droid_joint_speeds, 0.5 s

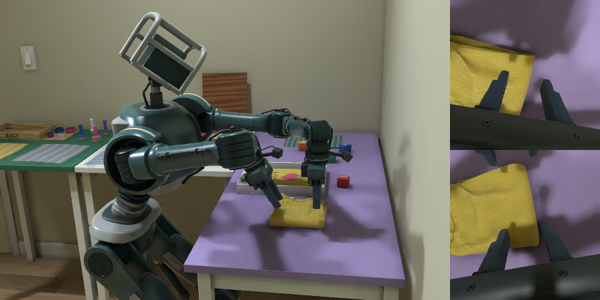R joints 104 16 -102 124 68 -84 107, 387 -5 861, 49 3 -87, 6 -100 0, 46. L joints 85 8 -77 74 82 -101 67, 504 -2 867, 0 1 -100, 5 -100 -1, 47. Torso joints 267. Base. Camera 646 -1453 1497, -26 92 -31, 96 26 -5

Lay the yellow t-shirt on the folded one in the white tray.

[-0.04, -0.01, -0.03, 0.00, -0.06, 0.01, 0.02, 0.58, -0.04, -0.01, -0.02, -0.01, -0.03, 0.04, -0.01, 0.57, 0.000, 0.000, 0.000, 0.000]
